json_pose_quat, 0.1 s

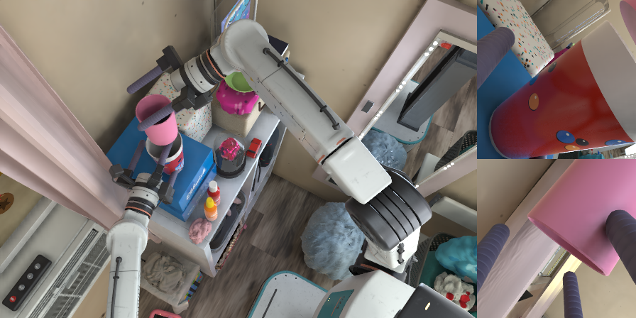R 708 -166 450, 57 65 -51, -33 -38 -86, 90. L 700 -170 267, 26 -96 -11, -37 -20 91, 105. Camera 375 87 1094, 16 -36 -92, -88 -48 4
{"right": {"position": [0.708, -0.166, 0.450], "rotation": [0.465, -0.812, 0.305, -0.176], "gripper": 0.090}, "left": {"position": [0.700, -0.170, 0.267], "rotation": [0.630, 0.741, -0.059, 0.222], "gripper": 0.105}}

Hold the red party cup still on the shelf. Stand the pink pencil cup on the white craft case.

{"right": {"position": [0.738, -0.200, 0.445], "rotation": [0.461, -0.803, 0.326, -0.190], "gripper": 0.067}, "left": {"position": [0.701, -0.172, 0.267], "gripper": 0.096}}
